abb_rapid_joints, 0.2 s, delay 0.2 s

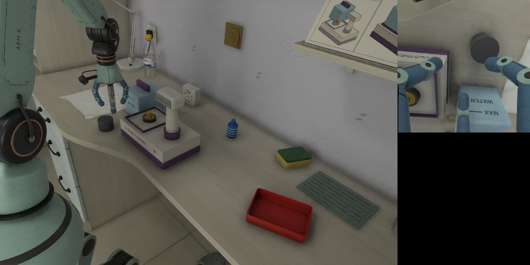R joints -10 4 122 -2 43 -33, 355 65 114, 0 0 -100, 72 70 0, 64, tips 0 -40 147, 35 20 147, -35 19 146. Torso joints 156. Base. Camera -313 -579 587, 76 35 -55, 44 -90 4
MoveAbsJ [-10.0,4.3,121.8,-2.4,43.0,-32.7], vmax, fine, tool0;
g_MoveTo 64.0;
Set_thumb [0.0,-40.2,146.8];
Set_index [34.6,20.1,146.7];
Set_middle [-34.7,19.4,146.3];
Set_torso [156.0];
Set_base [0.0,0.0,0.0];

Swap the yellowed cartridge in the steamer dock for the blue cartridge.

MoveAbsJ [3.4,4.5,115.8,1.1,48.9,-39.7], vmax, fine, tool0;
g_MoveTo 64.3;
Set_thumb [0.0,-40.9,146.1];
Set_index [34.4,20.0,146.3];
Set_middle [-34.9,19.6,146.3];
Set_base [-0.1,0.2,0.0];
